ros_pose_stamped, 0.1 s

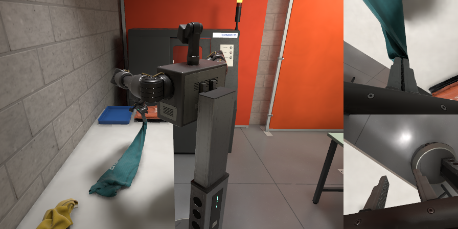R 375 -379 272, 0 0 -100, -99 -10 0, 46. L 553 -69 222, -1 -24 -97, 97 -24 5, 2. Base. Camera -709 910 934, 65 -65 -39, -71 -71 1
right_pose: {position: {x: 0.3751, y: -0.3794, z: 0.2718}, orientation: {x: -0.742, y: 0.670, z: 0.001, w: 0.001}}
right_gripper: {position: 0.0458}
left_pose: {position: {x: 0.5527, y: -0.0688, z: 0.2217}, orientation: {x: 0.783, y: 0.610, z: -0.079, w: 0.091}}
left_gripper: {position: 0.0022}
base: {forward: 0.0000, left: 0.0000, turn_left: 0.000}

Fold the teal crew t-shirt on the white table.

right_pose: {position: {x: 0.3763, y: -0.3780, z: 0.2721}, orientation: {x: -0.742, y: 0.670, z: 0.001, w: 0.000}}
left_pose: {position: {x: 0.5535, y: -0.0669, z: 0.2216}, orientation: {x: 0.783, y: 0.609, z: -0.080, w: 0.091}}
left_gripper: {position: 0.0000}
